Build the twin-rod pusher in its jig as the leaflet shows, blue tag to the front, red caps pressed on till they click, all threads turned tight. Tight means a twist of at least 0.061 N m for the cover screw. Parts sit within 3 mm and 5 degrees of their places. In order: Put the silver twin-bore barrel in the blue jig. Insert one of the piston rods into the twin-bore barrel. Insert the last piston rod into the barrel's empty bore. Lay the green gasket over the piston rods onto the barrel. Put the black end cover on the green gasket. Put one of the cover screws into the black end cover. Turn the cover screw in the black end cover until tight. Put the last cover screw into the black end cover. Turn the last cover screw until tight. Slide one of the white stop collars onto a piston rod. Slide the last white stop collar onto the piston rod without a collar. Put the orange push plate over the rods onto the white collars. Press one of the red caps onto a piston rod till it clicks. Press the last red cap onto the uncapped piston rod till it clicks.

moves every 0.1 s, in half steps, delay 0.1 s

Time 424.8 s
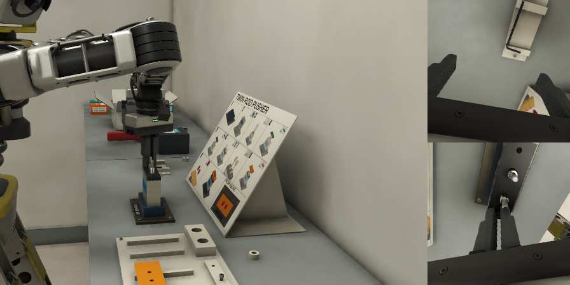C513 R463586544500600500421500439007e475511475 L451579615500600500597500526110e393519657

R500500500500612500500
R500500500500610500500
R500500500500610500500e495482504
R500500500500596500510
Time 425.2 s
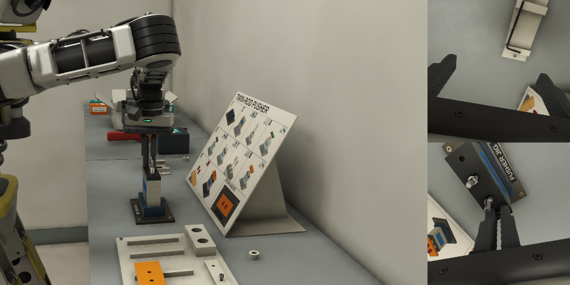C513 R463586544500600500401500516007e474509476 L451579615500600500597500526110e393519657

R500500500500520500505
R501500498500438500500
R501500498500396500500
R500500500500388500500e503510500
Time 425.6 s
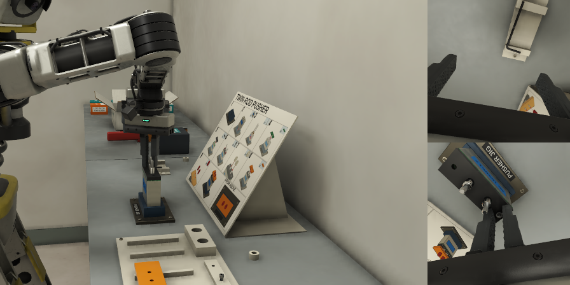C513 R464586544500600500401500513012e474508476 L451579615500600500597500526110e393519657

R500500500500390500500
R500500500500390500500
R500500500500390500500
R500500500500404500488
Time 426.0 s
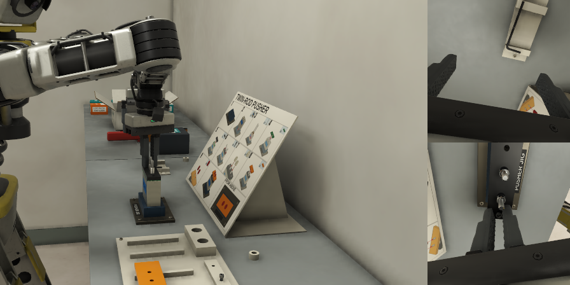C513 R463586544500600500423500437012e475510475 L451579615500600500597500526110e393519657

R500500500500480500500e499496502
R500500500500562500500
R500500500500602500500
R500500500500610500500
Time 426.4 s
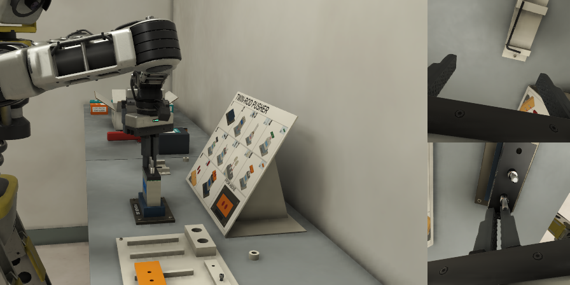C513 R463586544500600500421500439007e475510475 L451579615500600500597500526110e393519657

R500500500500612500500
R500500500500612500500e496484505
R500500500500610500500
R500500500500596500510
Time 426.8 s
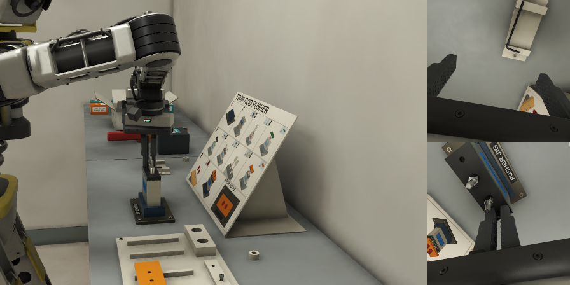C513 R463586544500600500401500516007e474508476 L451579615500600500597500526110e393519657

R500500500500520500505
R500500500500438500500
R500500500500396500500e501508498
R500500500500390500500
